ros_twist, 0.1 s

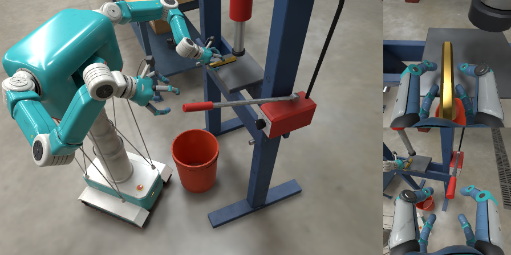R 574 -177 1246, 41 64 -65, 35 -77 -54, 70, tips 0 -42 123, 41 0 123, 0 41 123, -41 0 123. L 501 446 908, 54 55 -64, 82 -16 55, 53, tips 0 34 123, 34 0 123, 0 -33 122, -33 0 123. Camera 941 -719 1838, -31 58 -75, 91 40 -7

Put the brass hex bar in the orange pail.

right_twist: {linear: {x: 0.000, y: 0.000, z: 0.000}, angular: {x: 0.00, y: 0.00, z: 0.00}}
right_gripper: {position: 0.071}
right_thumb: {thumb_x: 0.000, thumb_y: 0.000, thumb_z: 0.000}
right_index: {index_x: 0.000, index_y: 0.000, index_z: 0.000}
right_middle: {middle_x: 0.000, middle_y: 0.000, middle_z: 0.000}
right_ring: {ring_x: 0.000, ring_y: 0.000, ring_z: 0.000}
left_twist: {linear: {x: 0.003, y: -0.008, z: -0.019}, angular: {x: 0.00, y: 0.00, z: 0.00}}
left_gripper: {position: 0.046}
left_thumb: {thumb_x: 0.000, thumb_y: -0.010, thumb_z: 0.000}
left_index: {index_x: 0.000, index_y: 0.000, index_z: 0.000}
left_middle: {middle_x: 0.000, middle_y: 0.014, middle_z: -0.001}
left_ring: {ring_x: 0.000, ring_y: 0.000, ring_z: 0.000}
